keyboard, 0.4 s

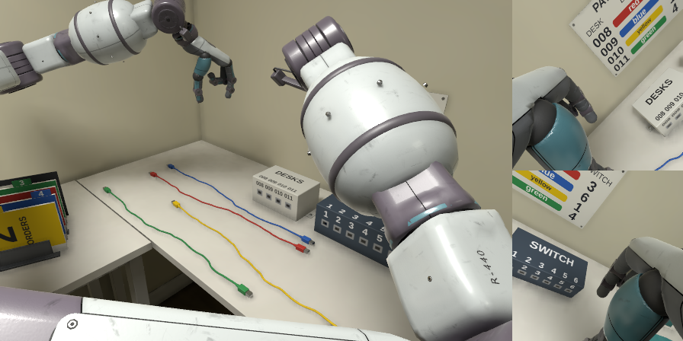R 191 288 586, 7 100 -6, 83 -2 55, 45, tips 22 10 154, 22 96 155, 8 54 93. L -120 244 1010, -5 100 8, -84 0 -55, 48, tips 22 -11 153, 21 -104 155, 9 -55 93. Base. Camera 611, 0 44 90, 100 -1 0

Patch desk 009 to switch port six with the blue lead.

R> a10 f51 w44 k3 q3 l3 x20 thumb 0 12 0 index 2 -9 0 L> a43 f60 w51 i3 q2 j2 x23 thumb 0 -11 0 index 1 14 0
